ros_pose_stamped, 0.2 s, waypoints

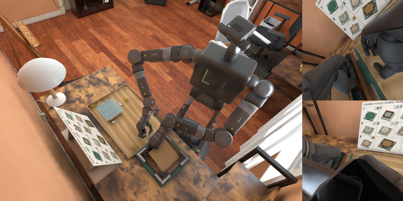R 431 -194 51, 19 59 -78, 96 -28 1, 15, tips 17 26 106, 17 68 108, 6 44 74, -10 40 66, -21 39 60. L 459 -120 45, 5 16 -99, -97 25 0, 0, tips 18 -37 107, 19 -52 107, 6 -45 63, -10 -43 56, -22 -42 51. Base. Camera 893 35 1145, -53 -27 -81, -56 82 8
right_pose: {position: {x: 0.4308, y: -0.1939, z: 0.0511}, orientation: {x: -0.755, y: -0.567, z: -0.267, w: 0.192}}
right_gripper: {position: 0.0147}
right_thumb: {thumb_x: 0.0167, thumb_y: 0.0260, thumb_z: 0.1061}
right_index: {index_x: 0.0172, index_y: 0.0677, index_z: 0.1076}
right_middle: {middle_x: 0.0062, middle_y: 0.0436, middle_z: 0.0739}
right_ring: {ring_x: -0.0097, ring_y: 0.0405, ring_z: 0.0661}
right_little: {little_x: -0.0214, little_y: 0.0385, little_z: 0.0604}
left_pose: {position: {x: 0.4586, y: -0.1205, z: 0.0455}, orientation: {x: -0.609, y: 0.789, z: 0.049, w: 0.066}}
left_gripper: {position: 0.0000}
left_thumb: {thumb_x: 0.0179, thumb_y: -0.0373, thumb_z: 0.1066}
left_index: {index_x: 0.0192, index_y: -0.0519, index_z: 0.1073}
left_middle: {middle_x: 0.0064, middle_y: -0.0446, middle_z: 0.0627}
left_ring: {ring_x: -0.0098, ring_y: -0.0427, ring_z: 0.0557}
left_little: {little_x: -0.0219, little_y: -0.0416, little_z: 0.0510}
base: {forward: 0.0000, left: 0.0000, turn_left: 0.000}

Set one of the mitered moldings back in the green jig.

right_pose: {position: {x: 0.4312, y: -0.1944, z: 0.0513}, orientation: {x: -0.755, y: -0.567, z: -0.267, w: 0.193}}
right_gripper: {position: 0.0149}
right_thumb: {thumb_x: 0.0166, thumb_y: 0.0259, thumb_z: 0.1061}
right_index: {index_x: 0.0170, index_y: 0.0677, index_z: 0.1079}
right_middle: {middle_x: 0.0062, middle_y: 0.0437, middle_z: 0.0741}
right_ring: {ring_x: -0.0097, ring_y: 0.0398, ring_z: 0.0652}
right_little: {little_x: -0.0213, little_y: 0.0385, little_z: 0.0602}
left_pose: {position: {x: 0.4567, y: -0.1218, z: 0.0415}, orientation: {x: -0.608, y: 0.790, z: 0.050, w: 0.064}}
left_gripper: {position: 0.0002}
left_thumb: {thumb_x: 0.0179, thumb_y: -0.0494, thumb_z: 0.1015}
left_index: {index_x: 0.0231, index_y: -0.0371, index_z: 0.0950}
left_middle: {middle_x: 0.0063, middle_y: -0.0447, middle_z: 0.0627}
left_ring: {ring_x: -0.0107, ring_y: -0.0424, ring_z: 0.0557}
left_little: {little_x: -0.0214, little_y: -0.0411, little_z: 0.0516}
